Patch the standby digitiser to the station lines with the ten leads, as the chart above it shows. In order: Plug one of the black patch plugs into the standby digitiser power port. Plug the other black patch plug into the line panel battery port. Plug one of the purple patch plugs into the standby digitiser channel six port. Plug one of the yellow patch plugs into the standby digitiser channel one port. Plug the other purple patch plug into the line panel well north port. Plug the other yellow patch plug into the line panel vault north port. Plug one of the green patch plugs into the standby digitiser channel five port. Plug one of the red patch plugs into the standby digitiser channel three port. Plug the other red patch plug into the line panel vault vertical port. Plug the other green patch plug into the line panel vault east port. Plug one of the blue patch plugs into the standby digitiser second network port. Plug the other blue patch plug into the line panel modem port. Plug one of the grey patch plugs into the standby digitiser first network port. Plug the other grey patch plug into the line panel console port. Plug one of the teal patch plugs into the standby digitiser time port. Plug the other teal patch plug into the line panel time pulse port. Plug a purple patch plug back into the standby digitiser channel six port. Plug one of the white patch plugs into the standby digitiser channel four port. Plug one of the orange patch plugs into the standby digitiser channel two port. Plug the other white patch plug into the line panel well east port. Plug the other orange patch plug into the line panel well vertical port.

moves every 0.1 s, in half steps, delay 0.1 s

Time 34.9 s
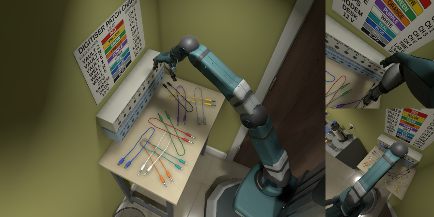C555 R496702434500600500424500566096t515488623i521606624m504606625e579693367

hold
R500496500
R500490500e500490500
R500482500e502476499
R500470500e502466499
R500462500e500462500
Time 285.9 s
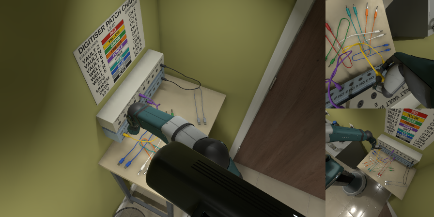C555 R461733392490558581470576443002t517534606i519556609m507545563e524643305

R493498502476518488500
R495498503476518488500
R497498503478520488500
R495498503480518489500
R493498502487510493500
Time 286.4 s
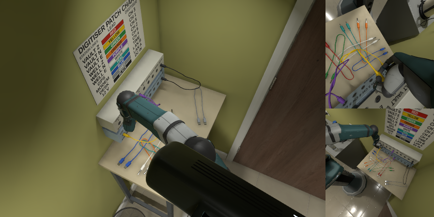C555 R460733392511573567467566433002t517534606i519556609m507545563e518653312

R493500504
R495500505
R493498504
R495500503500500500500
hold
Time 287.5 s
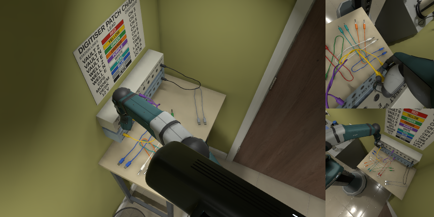C555 R458733393511574566467566432002t517534606i519556609m507545563e515657314

R496498499524480512500
R496498499524478512500
R494496498524480510500
R489496501514488508500
R483496504505494503500
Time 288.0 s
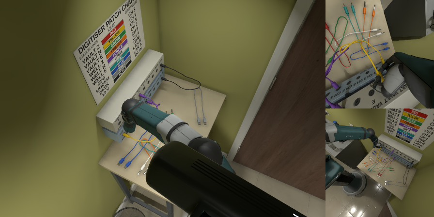C555 R456733395489558581471576442002t518534606i519557609m507545563e521646307

R478496507
R475496508
R475496508
R473496509502498501500
R477498509
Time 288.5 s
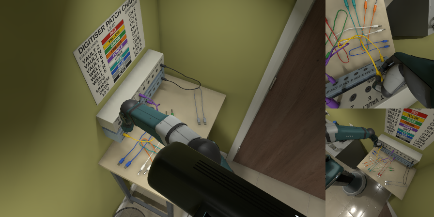C555 R453733396487556582472577443002t519534606i519557609m507545563e519649308

hold
hold
hold
R491496502t500516491
R496498499t500508496i501491495
R501498498t500499500i500499500
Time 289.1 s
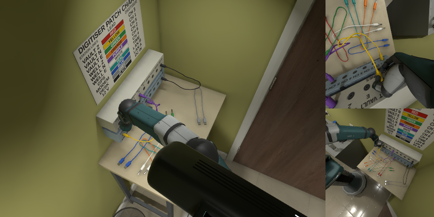C555 R451733397486556582473577443002t519534606i519557609m507545563e518650309

R501498498t500497501i500502500
R502498499500502500500t500495501i500504500
R504494493t499493500i499510499m500499503
R505490483500500500500i499510498m500498507
R510482470500498500500t499499499i499505498m500498507
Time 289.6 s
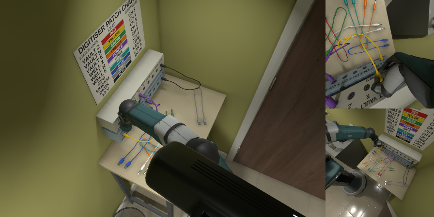C555 R452732396486556582472577443010t519529607i518561609m507545563e519648308

R517476459i500500499m500499507
R522474454500498500500m500500505
R521476458500498500500t500501500
R513486474
hold
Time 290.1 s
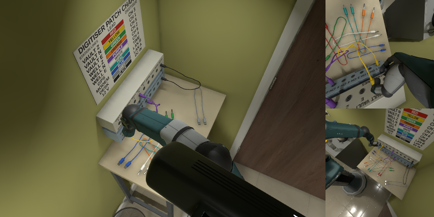C555 R456726386484555582473577443012t518528606i518566607m507543573e525639300

Rm500500501
R500500500
R503496497t499494500i499506500
R517486492t499493500i499507500
R536476487498506499500
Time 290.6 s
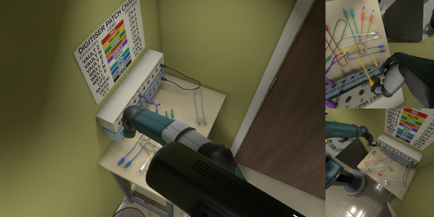C555 R457725384484555582473577442015t517525606i517569608m507543574e526637298

R566472484495522505500
R591478491493540511500
R606502507489560518500
R609530524485578525500
R608548538484588529500
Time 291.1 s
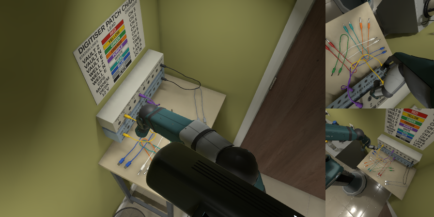C555 R477721382503559580451571450022t517521606i517573607m507543574e536631293

R604558544484590531500
R601564547486592531500
R597566548487590534500
R592570551491590535500
R585572553493588535500
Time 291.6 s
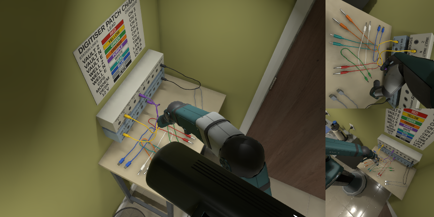C555 R506738393541577549411545505022t517521606i517573607m507543574e541634303

R574574556494584538500
R563578562497580536500
R539578566499568535500
R513576568502556532500
R483568564504538526500
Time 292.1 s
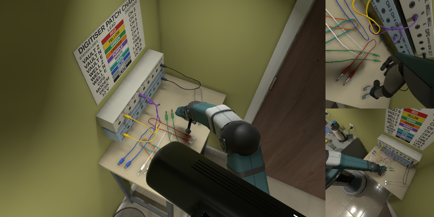C555 R523760407535593512430518569022t517521606i517573607m507543574e545646320

R456560559506522518500
R436550554509506513500
R423542550511496507500
R418536545509490504500
R420532539508490502500
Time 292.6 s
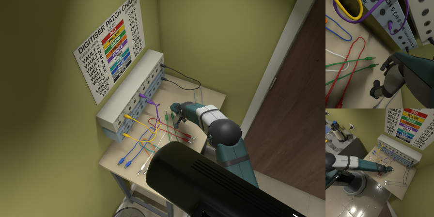C555 R511775423521597510442504581022t517521606i517573607m507543574e540665332

R434524530508490502500
R453516521
R475506510504496501500
hold
hold
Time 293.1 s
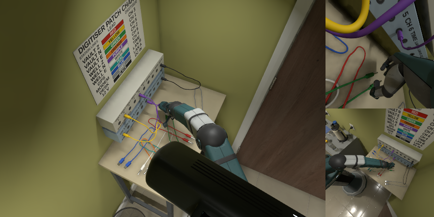C555 R497781431519597515437500578022t517521606i517573607m507543574e533677336

hold
R498520499
R498540501
R498540501
R500528500
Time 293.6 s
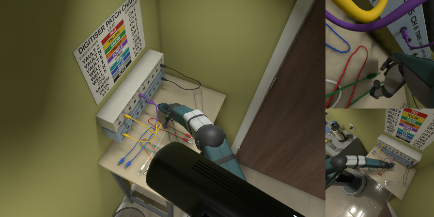C555 R496785431519597516437500578022t517521606i517573607m507543574e533680337

R500522500
R500520500
R501514498
hold
R500500500
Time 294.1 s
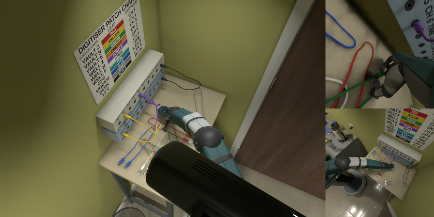C555 R496792431519597516437500577022t517521606i517573607m507543574e532685338

hold
hold
R498500499509482488500t500505500i500495501
R496500499520466478500
R497500497527462474500
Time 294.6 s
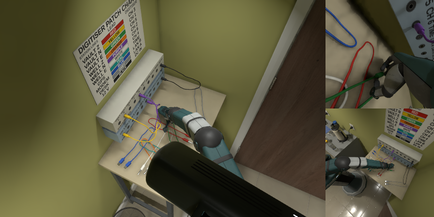C555 R496792431523595523430500571019t517523607i517570608m507543574e532684338

R497500497531462475500i501495500
R497500497535464476500i501495500
R497500497537468477500t501502500i501495500
R497500497541470478500t501503500i501495500
R496502499540476481500t500504500i500495500
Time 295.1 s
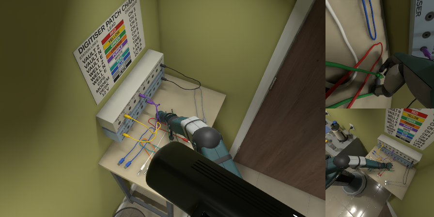C555 R495791432529578556411500546012t517527607i518564608m507543574e530683337

R498502499523486490500t500504500i500495500
R500500500507496496500t500504500i500495500
R502500501t500500499i500499499
Rt500501499i500498498m500500499
Rt500503498i501496497m500500497
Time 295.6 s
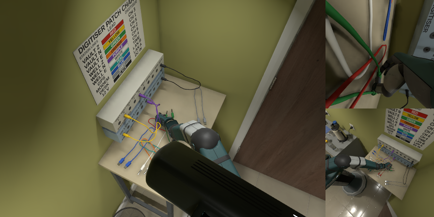C555 R495790432528563573406500535005t517531607i518558609m507543574e529684337

Rt501505498i501495497
Rm500500497
Rt500505498i501493497m500500497
Rm500500497
Rm500500497
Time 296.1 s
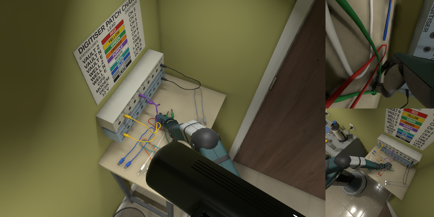C555 R495790432528563573406500535003t518533606i518558608m507543570e529684337

Rm500500497
hold
Rt500507496i502489494m500500497
Rt501510495i503487493m500500497
hold
R502500501t501511495i503486492m500501498
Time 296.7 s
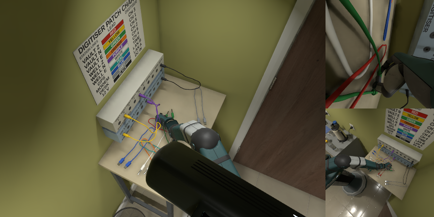C555 R495790432528563573406500535002t518534606i520558608m507544565e529684337

Rt501513494i500485491
Rt501514492i501483489
Ri504483489
R510494494t502516491i503482488
R529484485496504499500
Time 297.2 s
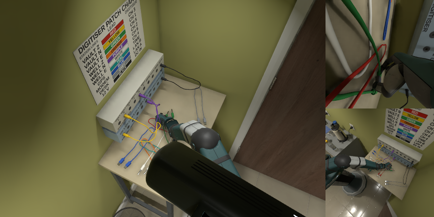C555 R495790432528563573407500536002t518534606i519558609m507545563e529684337

R555466473492508500500
R578448460489512501500
R594438450487514501500
R601434446486514496500
R598430441488508489500
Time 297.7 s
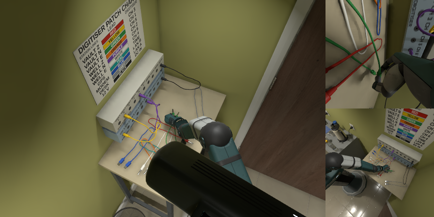C555 R511780423534568565410503543002t518533607i519557609m507545563e537667333

R589426436493498480500
R572424430498484467500
R553424425502466451500
R527428427507450440500
R501438434513438433500
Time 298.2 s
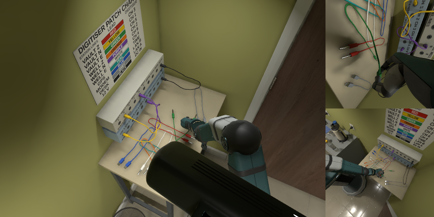C555 R531760405543560568410527533002t519533607i519557609m507545563e547642317

R482450444518432432500
R467458450521428433500
R451464458523426434500
R438470469525426434500
R421480488525430442500
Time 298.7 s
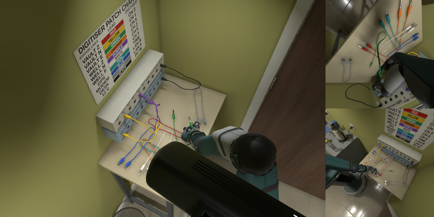C555 R524744390514523596437577491002t519533607i519557609m507545563e547632302

R401496507521438452500
R392510526516450463500
R390520542510464476500
R395528547505474487500
R401534547504482493500
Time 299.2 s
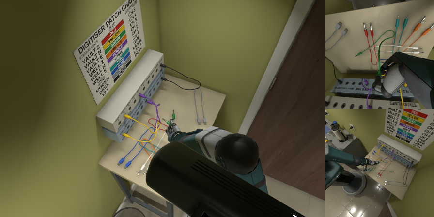C555 R496744394469509595481597485002t519533607i519557609m507545563e538636305

R414536544503486497500
R428536545501492498500t501517490i504481488
R448534550500496500500
R471530557500500500500
R491522558500504500500
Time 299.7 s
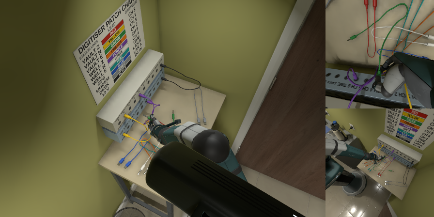C555 R474753407458508591487598485002t519533607i518557609m507545563e526651316

R506514557499506502500
R512510549499506502500
R512506534500504500500
R509502521500504500500
hold
